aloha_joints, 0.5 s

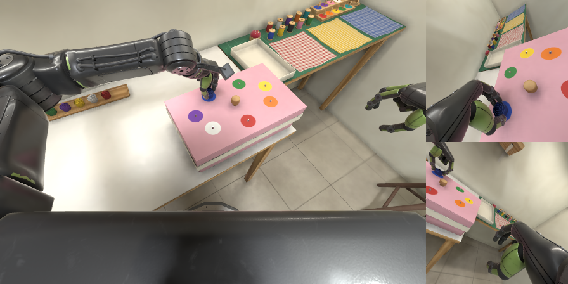R joints 119 120 -106 131 85 -54 -3, 342 -419 218, 26 1 -96, 93 25 26, 43, tips 15 18 124, 24 76 125, 6 76 125, -10 40 66, -21 39 59. L joints 82 28 -86 107 52 -71 59, 496 11 151, 0 -1 -100, -92 40 -1, 26, tips 16 -26 124, 24 -67 125, 5 -68 125, -10 -43 56, -22 -42 51. Torso joints 396. Base. Head 0 62. Camera 86 -2 566, 47 0 -88, 0 -100 0
[1.434, 0.496, -1.499, 1.869, 0.911, -1.242, 1.036, 0.27, 0.016, -0.026, 0.124, 0.024, -0.067, 0.125, 0.005, -0.068, 0.125, -0.010, -0.043, 0.056, -0.022, -0.042, 0.051, 2.081, 2.098, -1.852, 2.294, 1.479, -0.951, -0.058, 0.45, 0.015, 0.018, 0.124, 0.024, 0.076, 0.125, 0.006, 0.076, 0.125, -0.010, 0.040, 0.066, -0.021, 0.039, 0.059, 0.396, 0.000, 0.000, 0.000, -0.002, 1.080]

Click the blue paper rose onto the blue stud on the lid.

[1.420, 0.495, -1.507, 1.864, 0.894, -1.232, 1.039, 0.12, 0.020, -0.064, 0.107, 0.021, -0.046, 0.118, 0.005, -0.050, 0.118, -0.011, -0.043, 0.056, -0.021, -0.042, 0.051, 2.081, 2.097, -1.853, 2.293, 1.478, -0.950, -0.057, 0.45, 0.015, 0.018, 0.124, 0.024, 0.076, 0.125, 0.006, 0.076, 0.125, -0.010, 0.040, 0.066, -0.021, 0.040, 0.059, 0.396, 0.000, 0.000, 0.000, -0.002, 1.080]
